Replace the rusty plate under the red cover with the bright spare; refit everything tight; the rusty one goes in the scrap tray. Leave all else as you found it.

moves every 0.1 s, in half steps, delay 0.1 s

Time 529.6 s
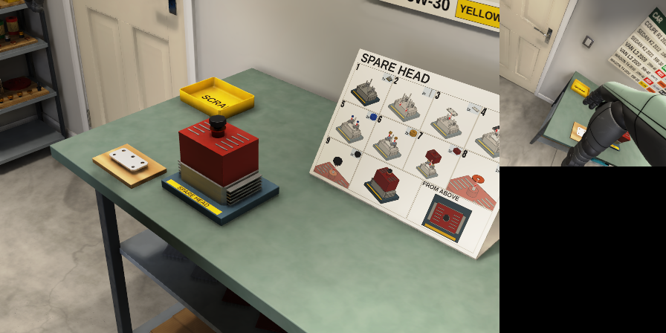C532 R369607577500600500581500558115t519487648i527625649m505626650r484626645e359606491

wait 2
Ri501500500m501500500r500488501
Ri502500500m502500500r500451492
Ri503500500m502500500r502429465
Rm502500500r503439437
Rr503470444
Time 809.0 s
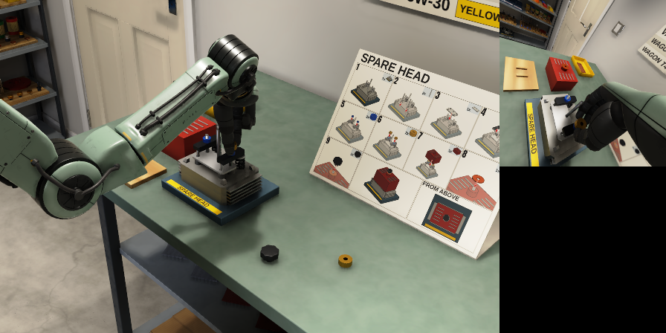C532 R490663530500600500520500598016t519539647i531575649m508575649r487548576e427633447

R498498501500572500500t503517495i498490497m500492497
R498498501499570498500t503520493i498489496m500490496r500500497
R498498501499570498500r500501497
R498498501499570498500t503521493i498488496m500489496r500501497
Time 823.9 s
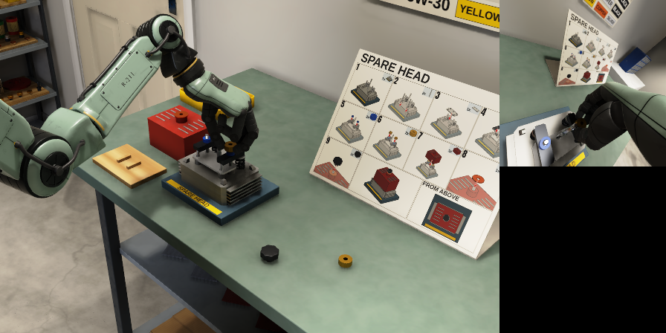C532 R490663531500600501596500473016t519540648i531575649m508575649r487552568e416629464

R500498500498502501500t500500499i499501501m500501500r500498501
R499498498500462500500t500500499
R499498498500432500500t500499500i500501500m500501500
R499500498500424500500m500501500
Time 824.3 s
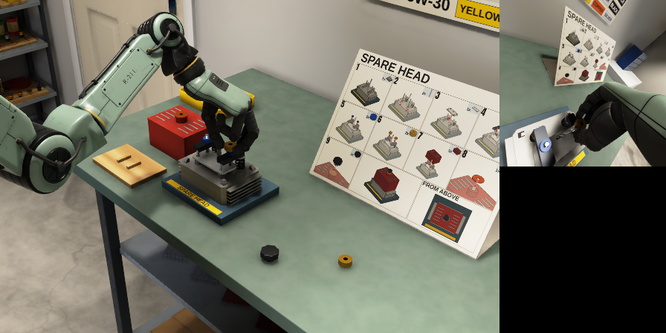C532 R490663531500600499600500496020t519538648i531577650m508577649r487550569e415632459

R499500498502424499500t500497500i500502499m500503500
R499500498502426499500i500502499m500503500
R499500498502430499500
R501500498502430499500t500498500i500501500r500500503
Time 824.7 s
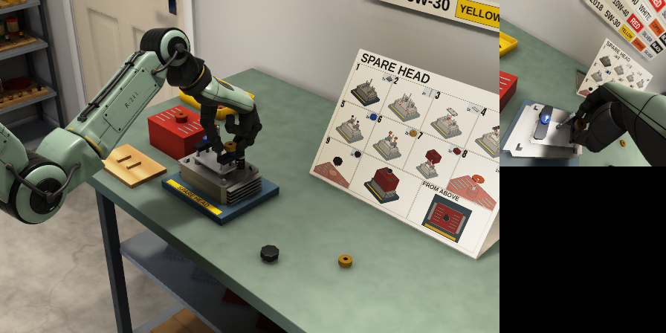C532 R489663530500600499587500550025t519535648i531579649m508580649r487550569e415637449

R501500498500430500500t500498501r500499506
R502498499501432502500t500498501r500499507
R502498501502432501500t500498501r500499507
R504500499502430501500t501500500i500501500r500500506
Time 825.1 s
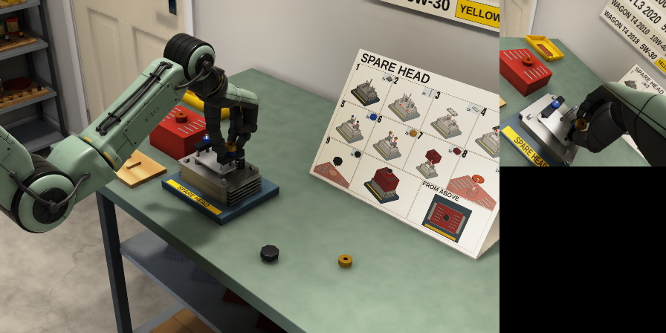C532 R490663530501600499549500587028t519533648i531580649m508580649r487549576e420636446

R501500498501428502500t501504500i500498500m500497500r500500504
R502498499501426502500t500505500i500497500m500496500
R502500499501442502500t500504500
R502500499501472502500t500502500i500497500m500496500
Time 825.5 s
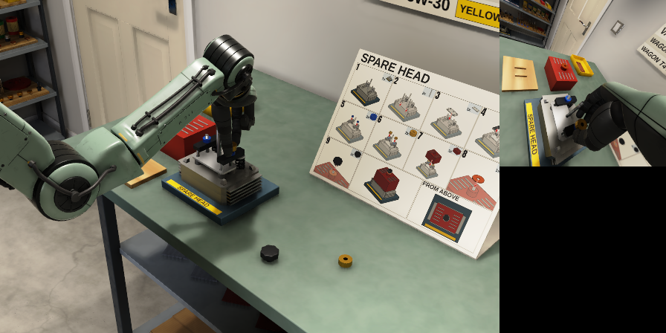C532 R490663530501600500500500600022t519537649i531578650m508577649r487549580e430630449

R500500500501510502500t500499500i500496500m500501500
R498498499500546500500i500501500m500501500
R496498499500566500500t501509498i499498500m500497499r500500498
R496500501500570500500t502519495i499494498m500491497r500500496
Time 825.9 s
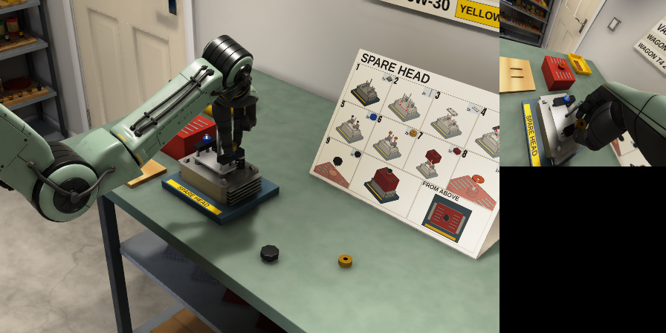C532 R490663530500600500527500596021t520537648i531577650m508578650r487549580e425634447

R498500501500570500500t502524492i499489497m500488496
R500500500499570498500m499488495r500500496
R501500502499570498500t502522492i498490497m499486495r500500497
R501500502499570498500i498490497m499487495r500500497
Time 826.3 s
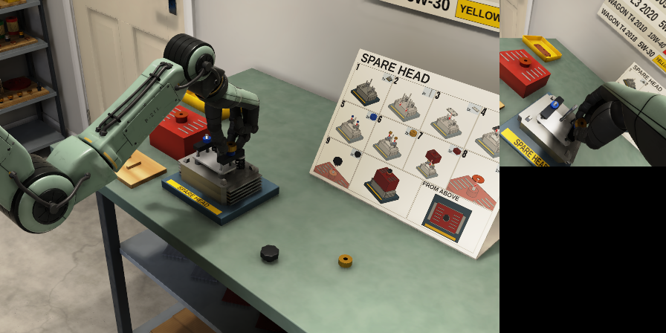C532 R490663530499600500573500569016t520541648i531575649m508577649r487549574e417637447

R501500502499568498500t502521493r500500497
R501500502500568500500t501520493m500488496r500501497
R500500500498572501500t501519493i499491497m500489496r500501497
R500500500498574501500t500518494i499492497m500490496r500501497
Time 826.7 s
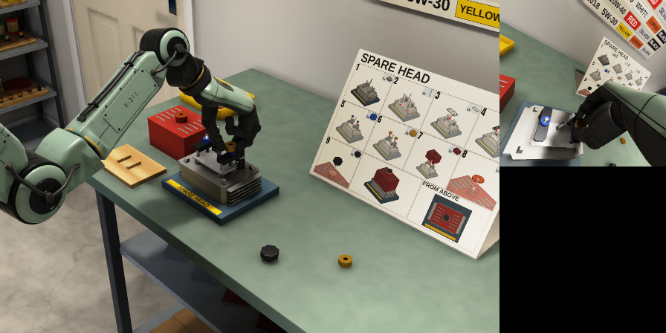C532 R490663531499600501598500521016t521540648i531575649m508576650r487550571e414635454

R500500500498576499500t500516495i499493498m499491496r500501497
R500500500498576499500t500514496i499494499m499492497
R500500500500554500500t500506498i499497499m500496499r500500501
R499500498500524500500t500500499i500499500m501500500
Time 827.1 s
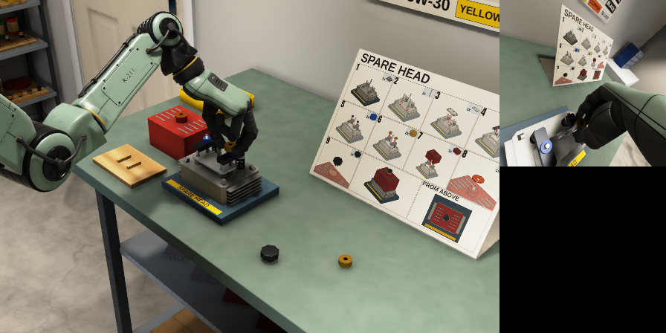C532 R490663531500600500595500470017t521540648i531575650m508576650r487550568e416628465

R499500498t500499500i500501500m501501500
Ri500501500m500501500
Rt499500500i500501500m500501500
Rt500499500i500502500m500502500
Rt500497500i500503500m500503500
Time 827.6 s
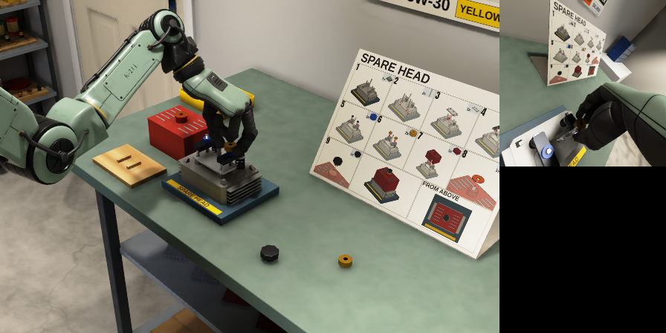C532 R490663531500600500594500467021t521538648i531578650m508578650r487550570e416628465

Ri500504500
R500500500500498500500t500497500i500502500r500499502
R500500500500474500500t499497500r500499505
R500500500500442500500i500499500r500499507
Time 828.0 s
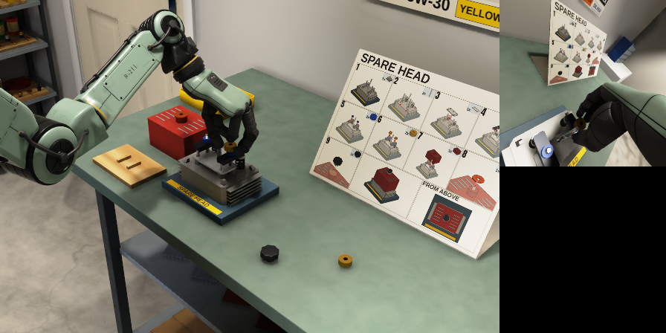C532 R490663531500600500597500475027t521534648i531581650m508581650r487549572e416629463

R499500496500426500500r500499507
R499498496500424500500t499499500
R499498498502426499500r500500503
R502500499502428501500
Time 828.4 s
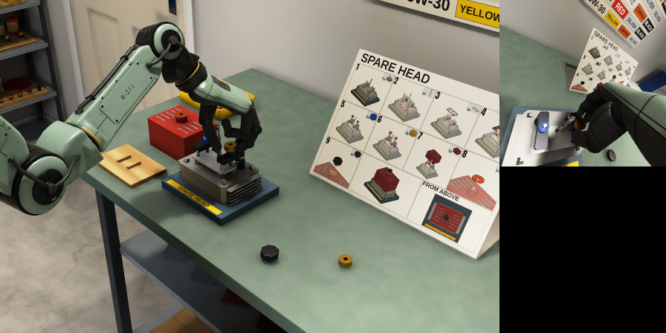C532 R489663530500600499595500531029t520533648i531580650m508581650r487548579e414636452

R502500499502430501500
R501500498502430499500
R501500498502430499500
R502500499501430502500
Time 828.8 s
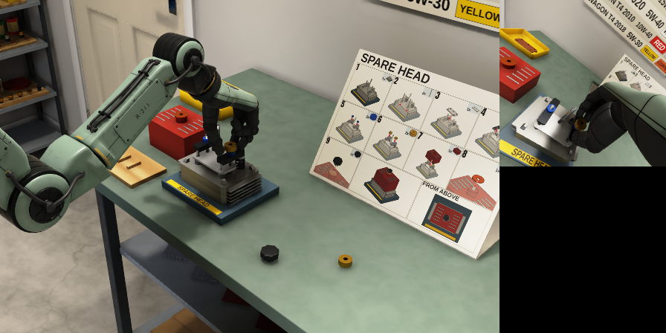C532 R490663530501600499565500576029t519532648i531580650m508581650r487549580e417637447

R502500501501432502500
R502500501502430501500t500501500i500498500m500497500
R502500499501428502500t500504500i500495500m500495500
R502498499501430502500m500495500
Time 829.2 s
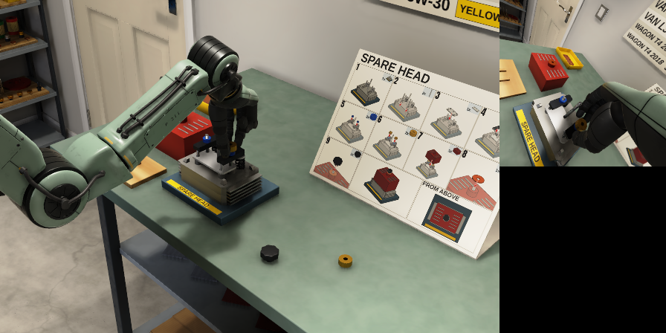C532 R490664530501600499517501599026t520533648i531578650m508578650r487549580e427633447

R500498500502456501500i500496500m500496500
R499498498501490502500t500499500i499500500m500499499
R496498499500528500500t500505499i499497499m500496498r500500499
R496498499500558500500t501515496i499492498m499492497r500500496
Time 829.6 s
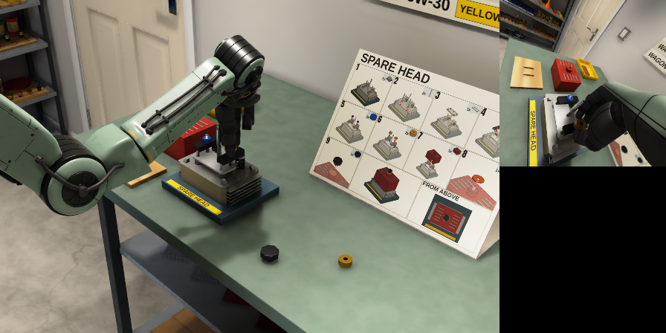C532 R490663530500600500507500600021t520536648i531576650m508576650r487549579e429631448

R496500499500570500500t502523492i498488496m499488495
R498500501500572500500t503521493r500500496
R498498501500572500500t503520493i498488496m500486494r500500497
R498498501499570498500r500500497
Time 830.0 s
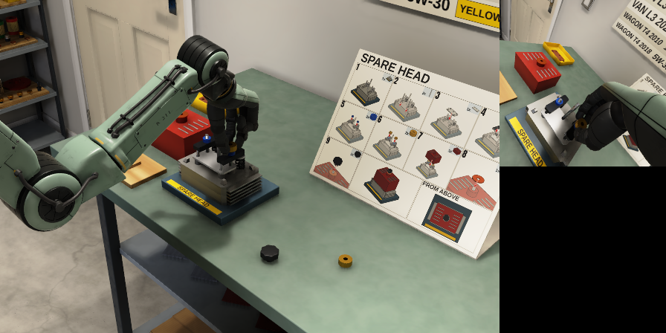C532 R490664530499600500557501582016t519540647i530574649m508575650r487549575e419636446

R498498501499570498500t503520493r500500497
R498498499500570500500m499487495r500501497
R498498501499570498500t503519494i498489497r500501497
R498498501499572498500
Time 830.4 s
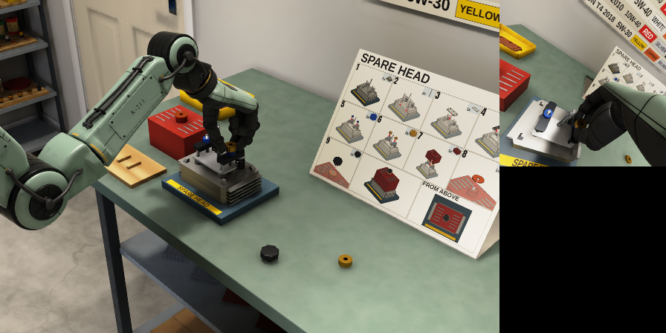C532 R490664531500600500591500542016t520540648i531574650m508575650r487549571e414636450

R498498501500574500500t502517495m499488496r500501497
R498500501498576501500t501515495i498490497m499489496
R498500501498578501500t501514496i498491497m499490496r500501498
R498500499498570499500t501509497i499494498m500494497
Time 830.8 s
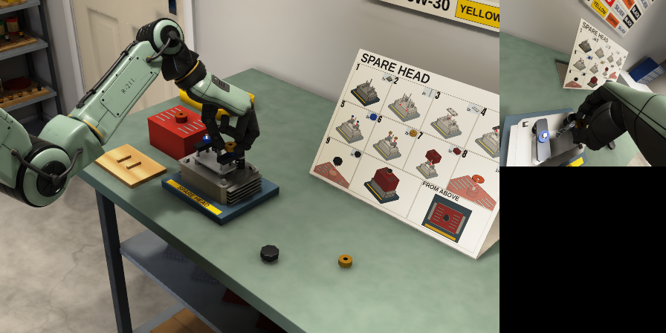C532 R490664531500600501599501486016t520539648i531574650m508575650r487551568e415631461

R498498499498542499500t500502500i500499500m500499500r500500501
R498498499498504501500t499500500i500501500m500501500
R497500497498462501500t500499500m500501500
R497500497500432500500i500501500
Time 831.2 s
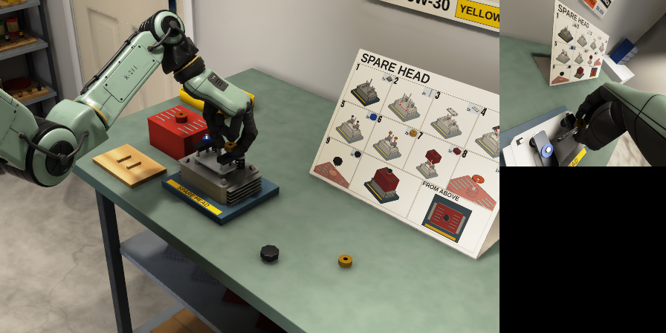C532 R490663531500600500598500481020t520538648i531577650m508576650r487551569e415630462

R497500497500422500500t500499500m500501500
R499500498502424499500t500497500i500502500m500504500
R500500500502428499500i500502499m500504500
R500500500500430500500
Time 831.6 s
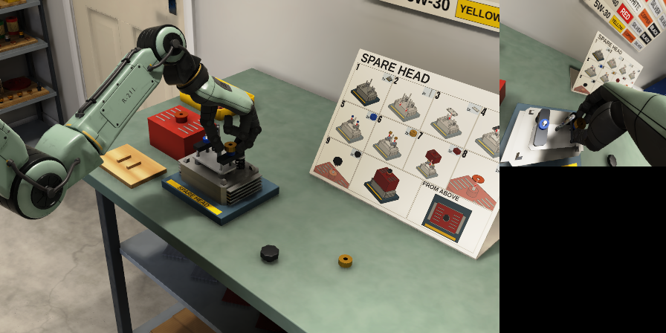C532 R489664530500600499593500537025t520535648i531579650m508580650r487551569e414636451

R500500500502430501500
R502498499502430501500t500499500r500498505
R503498497502430499500t500498500r500498507
R502498499502430501500r500498508
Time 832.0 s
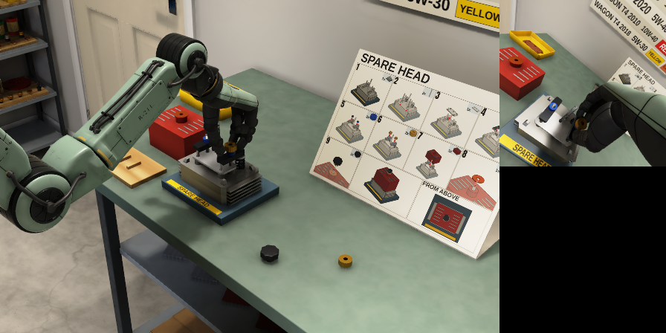C532 R490664530501600499560500580027t520534648i531580650m508581650r487549573e418637446

R502500501501432502500t499499501m500499500r500500507
R502498501501430502500t499503501i500497501m500495500
R502498499502426501500i500496501
R502498499502442501500t500505500i500495500m500495500
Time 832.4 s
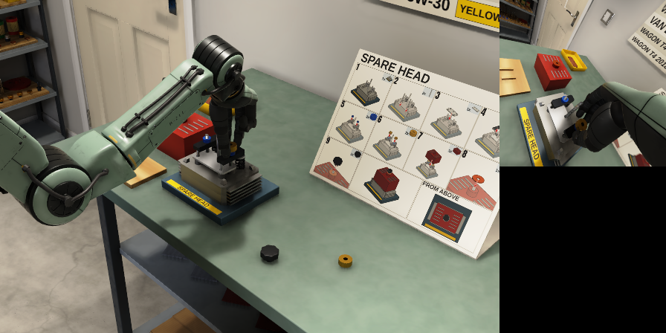C532 R490664530501600500510500600023t519535649i531578650m508577650r487549580e428632448

R501500498501472502500t501503499i499498499m500499499
R498500499501508502500t501509497i499496498m500496498r500500497
R496498499500546500500t501514496i499494498m500494497r500500496
R496498499500566500500t502521493i499490497m500490496
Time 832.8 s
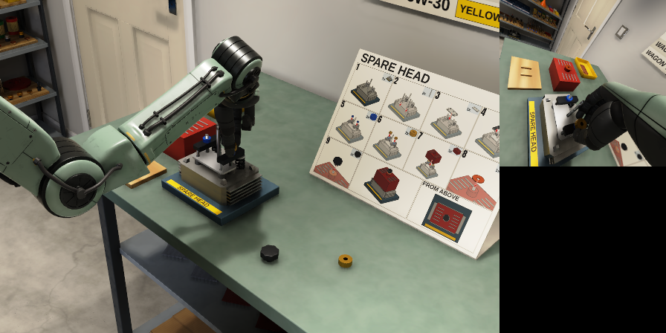C532 R490664530500600500507500600019t519538648i531576650m508576650r487549578e430631448

R496498501500572500500t503521493i499490497m500489495r500500497
R496498501500572500500t504521493i498488497m500487495r500500497
R496498501499570498500r500500497
R497498503499568498500r500500497
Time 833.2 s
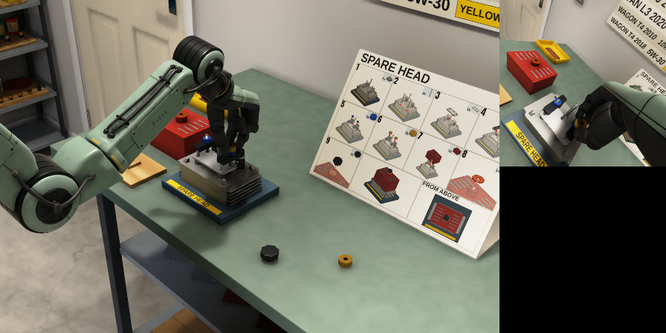C532 R490664530499600500563500578016t519540648i531575650m508576649r487549574e418637446

R497498503499570498500t503519493i498490496m499488495r500501497
R498498501499570498500t503517494i499491497m499490496r500501497
R498498501500570500500t502515495i499492497m499492497r500501497
R499498502500572500500m500491497r500501497
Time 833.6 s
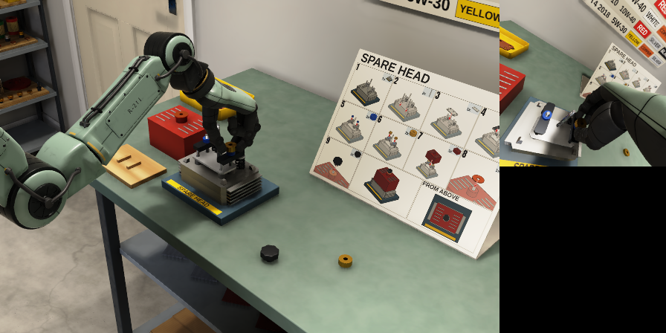C532 R490664530500600501594500535016t520540648i531575650m507575649r487550570e414636451

R499498502498576499500
R499498502498578499500t502516495m500490496r499501498
R499498502498578501500t502514496i498492498m500491497
R498498501498556501500t501506498i499496499m500496498r500501500
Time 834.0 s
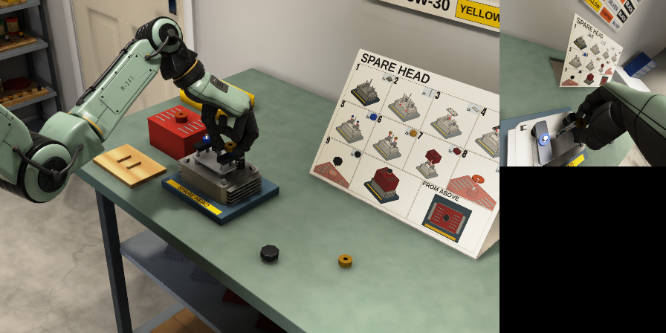C532 R490664531500600501597500478016t520540648i531575650m508575650r486551567e415630463

Rt499500500i500501500m500501500r501499501
R500498500500482500500t500499500
R499498498500444500500i500501500m500501500
R499498496500426500500t500499500
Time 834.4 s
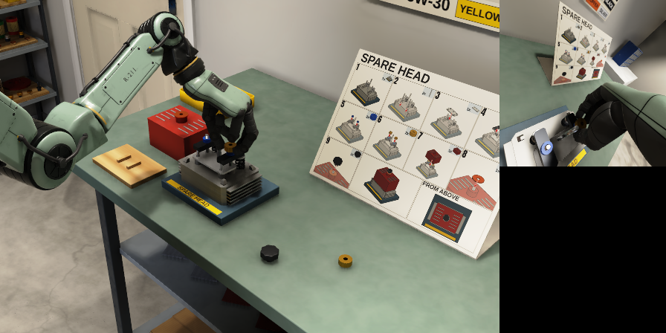C532 R490664531500600500599500488020t520538648i531577650m508577650r487550568e415631461

R499498498500422500500t500498500i500502500m500502500
R500500500502424499500t500497500i500502500m500503500
R500500500502428499500m500503500
R501500498502432499500i500501500
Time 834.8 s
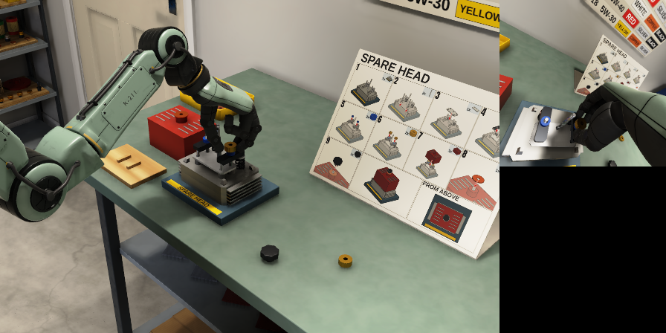C532 R489664530500600499590500544025t519536648i531580650m508580650r487550568e414636450

R501500498502432501500t500498500r500499505
R501500498501432502500t500497500r500499506
R502498499500432500500r500500508
R502498499502430501500i499500500r500499507
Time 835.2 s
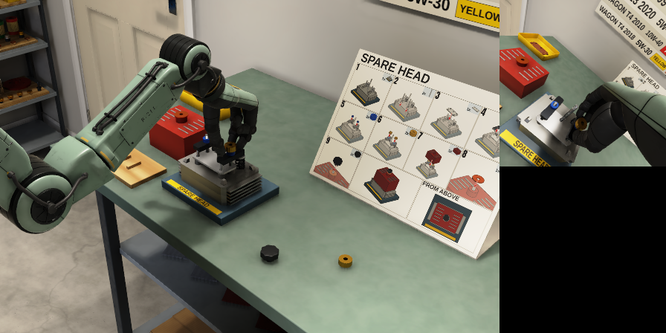C532 R489664530501600499561501580028t519533648i531580650m508581650r487549573e417637447

R502500499502430501500t500501501i499498500m500497500r500499506
R504500499501428502500t500503501i500495500m500495500
R504498499501432502500t500504500i500495500m500495500
R502498499501456502500t500501500i500500499m500499500
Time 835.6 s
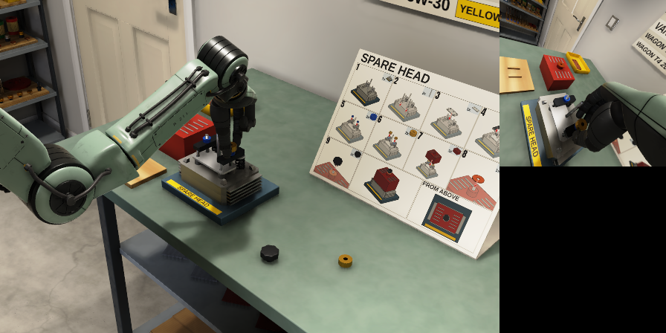C532 R490663530501600500504500600023t519535649i531576650m508577650r487548580e429631448

R500500500t501506498i499499499m500498498r500500499
Rt501513496i499494498m500495497r500500496
Rt502522493i499490498m500490496
Rt502521493i499489497m500490496r500500496
